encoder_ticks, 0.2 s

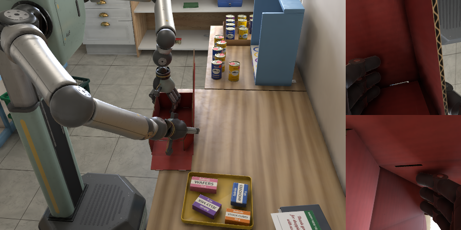R joints 74 48 -124 101 6 1 -35, 536 -78 837, 37 73 -57, -92 34 -17, 49, tips 0 -37 145, 23 25 143, 0 30 147, -23 30 147. L joints 81 24 -109 106 -72 -12 156, 421 95 827, -3 2 -100, -97 26 3, 62, tips 0 41 145, 23 -39 146, 0 -39 146, -23 -40 146. Torso joints 779. Base. Camera 647 -1095 1642, -13 80 -58, 99 12 -5
2890,2595,642,3193,2121,2059,1653,49,0,-37,145,23,25,143,0,30,147,-23,30,147,2972,2325,812,3253,1229,1906,3822,62,0,41,145,23,-39,146,0,-39,146,-23,-40,146,779,0,0,2048

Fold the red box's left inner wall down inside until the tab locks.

2872,2588,638,3175,2133,2053,1643,47,0,-34,145,23,30,146,0,30,147,-23,30,147,2969,2320,812,3242,1227,1913,3822,63,0,41,145,23,-40,146,0,-39,146,-23,-39,146,778,0,0,2048
